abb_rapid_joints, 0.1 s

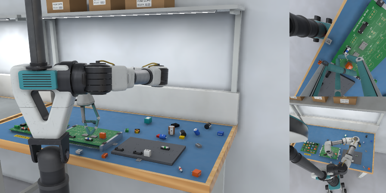R joints 83 38 -86 133 -95 97 -66, 285 -82 89, -2 -6 -100, 94 -33 0, 32, tips 0 53 154, 6 4 200, -6 3 199. Torso joints 373. Base. Camera -1000 -470 599, 97 8 -25, 8 -100 -2
MoveAbsJ [82.8,37.7,-86.1,132.5,-94.7,97.0,-66.4], vmax, fine, tool0;
g_MoveTo 31.7;
Set_thumb [0.0,53.3,154.0];
Set_index [5.7,3.5,199.8];
Set_middle [-5.7,3.5,198.8];
Set_torso [373.1];
Set_base [0.0,0.0,0.0];

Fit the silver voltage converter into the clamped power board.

MoveAbsJ [82.3,34.9,-86.7,133.2,-95.0,97.6,-63.1], vmax, fine, tool0;
g_MoveTo 30.8;
Set_thumb [0.0,53.3,153.9];
Set_index [4.5,3.3,198.9];
Set_middle [-4.3,3.8,198.8];
Set_base [0.1,0.4,0.0];
